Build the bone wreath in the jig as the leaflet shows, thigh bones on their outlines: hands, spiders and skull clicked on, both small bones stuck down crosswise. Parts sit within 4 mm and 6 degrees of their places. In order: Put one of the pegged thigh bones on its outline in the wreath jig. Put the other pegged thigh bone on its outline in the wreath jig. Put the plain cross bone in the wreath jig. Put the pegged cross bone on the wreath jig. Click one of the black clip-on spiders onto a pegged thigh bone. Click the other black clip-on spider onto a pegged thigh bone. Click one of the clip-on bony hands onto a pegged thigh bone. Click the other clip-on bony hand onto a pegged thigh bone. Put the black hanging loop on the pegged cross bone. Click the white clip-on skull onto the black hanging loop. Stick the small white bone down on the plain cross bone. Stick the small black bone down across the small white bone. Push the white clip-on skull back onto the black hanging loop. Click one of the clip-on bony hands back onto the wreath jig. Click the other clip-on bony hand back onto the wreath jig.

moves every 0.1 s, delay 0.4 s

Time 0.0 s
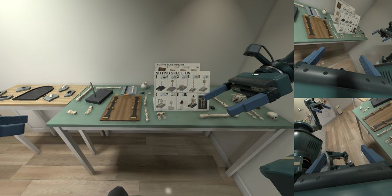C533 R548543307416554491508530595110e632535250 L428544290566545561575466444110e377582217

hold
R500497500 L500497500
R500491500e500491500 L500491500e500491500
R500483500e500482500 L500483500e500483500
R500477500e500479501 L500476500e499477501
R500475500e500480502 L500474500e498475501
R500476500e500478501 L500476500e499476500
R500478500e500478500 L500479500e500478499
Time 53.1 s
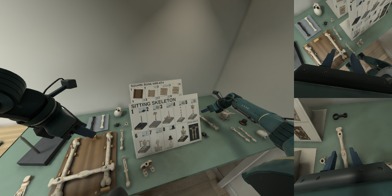C533 R608624395472582550588500548041e612565294 L452568303525590536582501443048e379557258

R500518500
R500509500
hold
hold
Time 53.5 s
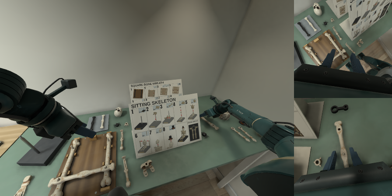C533 R607636395472581551588500548041e608570296 L452568303525590536582501443048e379557258

R500500500500500500460
hold
hold
hold
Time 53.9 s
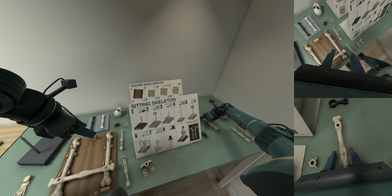C533 R607640394472581551588500548041e606572297 L452568303525590536582501443048e379557258

hold
hold
hold
hold
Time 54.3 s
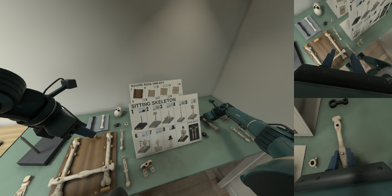C533 R607640394472581551588500548023e606573297 L452568303525590536582501443048e379557258

R500485501
R500469501
R499457499
R495453498
R489450495500499500500
R482450493500497500500
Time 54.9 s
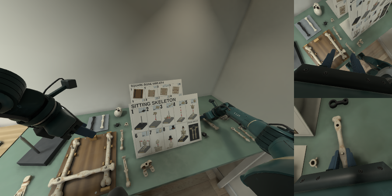C533 R606638395472581551588500548020e607571296 L452568303525590536582501443048e379557258

R478450491500497500500
R477449491500497501500
R477449490500497501500
R476450490500496500500
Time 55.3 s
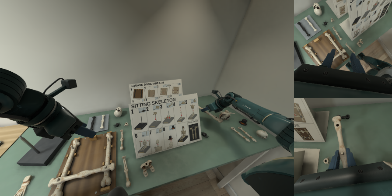C533 R604618393472581551587500549020e615562291 L452568303525590536582501443048e379557258

R476450490500496500500
R476450491500497500500
R473452490499497501500
R469455488499496501500
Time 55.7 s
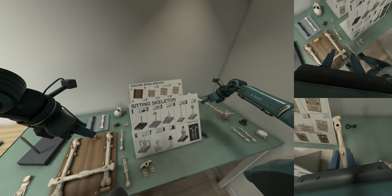C533 R595597389470581550585500552020e620554287 L452568303525590536582501443048e379557258

R463461487500495500500
R456469486500494500500
R450479486500494500500
R447488485500493500500
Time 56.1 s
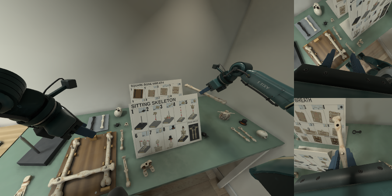C533 R584575385468581548583500556020e620550288 L452568303525590536582501443048e379557258

R446497485500493500500
R445502485500493501500
R445505485500493501500
R445505485500493500500e481502519
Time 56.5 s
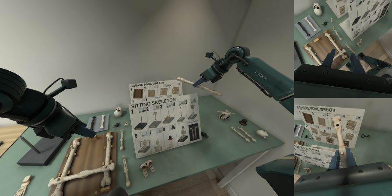C533 R566561378464582545578499563020e617549293 L452568303524590536582501443048e379557258

R445504485500493500500e479501520
R445504485500493500500
R445505485500494500500
R445504485500494500500
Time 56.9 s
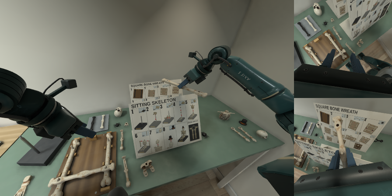C533 R542561371459581542571500571020e611551300 L452568303524590536582501443048e379557258

R445504484500493500500
R446504484500493500500
R446504485500493500500
R445504485500493500500
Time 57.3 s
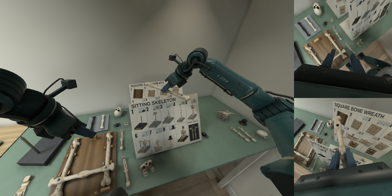C533 R518563364456582537564499577020e600552309 L452568303524590536582501443048e379557258

R445505485500494501500
R445505484500494501500
R446506484500493500500
R447508484500491500500
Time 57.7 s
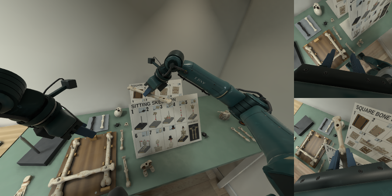C533 R495565357452582532555499583020e585553317 L452568303524590536582501443048e379557258

R448514485500490500500
R449520485500489500500
R453527485500487500500
R456533485500485501500
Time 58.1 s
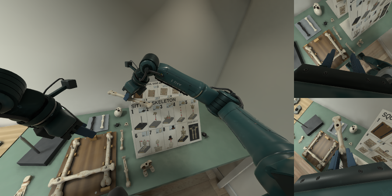C533 R471568350449582527547500588020e566553323 L452568303524590536582501443048e379557258

R461539486500483501500
R465542486500482500500
R467544487500482500500
R467545487500482500500
